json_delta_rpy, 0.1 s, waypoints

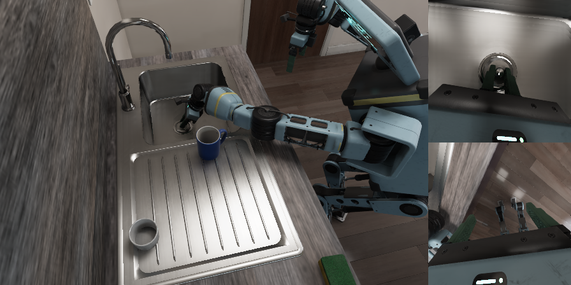R 426 46 1074, 0 0 -100, 0 -100 0, 110. L 785 316 766, 41 28 -87, 57 -82 0, 19. Camera 198 963 1714, 34 -52 -78, -84 -54 0

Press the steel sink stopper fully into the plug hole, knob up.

{"right": {"position": {"x": 3.7, "y": 0.7, "z": -1.8}, "rotation": {"roll": 0.2, "pitch": 0.2, "yaw": 0.0}}, "left": {"position": {"x": -0.1, "y": -0.4, "z": -25.3}, "rotation": {"roll": -0.4, "pitch": 0.9, "yaw": -0.6}, "grip": 0.00}}
